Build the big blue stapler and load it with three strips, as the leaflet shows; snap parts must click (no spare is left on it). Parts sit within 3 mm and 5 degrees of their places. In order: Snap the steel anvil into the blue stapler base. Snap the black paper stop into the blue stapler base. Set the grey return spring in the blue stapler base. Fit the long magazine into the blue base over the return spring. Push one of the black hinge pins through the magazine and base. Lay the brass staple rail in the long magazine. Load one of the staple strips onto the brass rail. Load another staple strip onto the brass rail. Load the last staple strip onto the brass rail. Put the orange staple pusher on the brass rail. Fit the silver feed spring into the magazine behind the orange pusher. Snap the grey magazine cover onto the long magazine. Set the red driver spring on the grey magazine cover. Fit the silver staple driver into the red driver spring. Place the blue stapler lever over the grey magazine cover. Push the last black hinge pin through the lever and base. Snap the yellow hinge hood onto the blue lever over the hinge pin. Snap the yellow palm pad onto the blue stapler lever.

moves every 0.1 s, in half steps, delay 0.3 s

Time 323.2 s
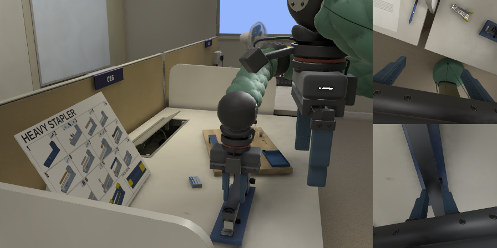C518 R531613443500600501597500475026e576543560 L546556367500600500514500599110e609544267

hold
hold
hold
R503496503
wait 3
R506500513
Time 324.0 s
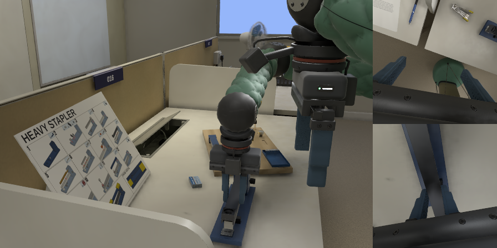C518 R531613444500600501597500475026e577543561 L546556367500600500514500599110e609544267

R507504523
R509506527
R507504523
R507504517
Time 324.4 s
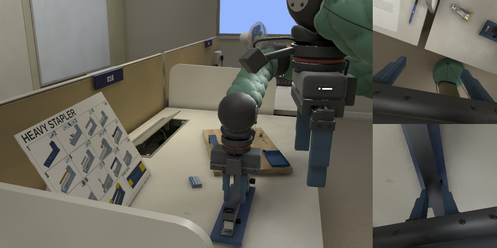C518 R532614446500600501597500475026e578544563 L546556367500600500514500599110e608544267

R504502511
R502502506
R503502503
R503504501
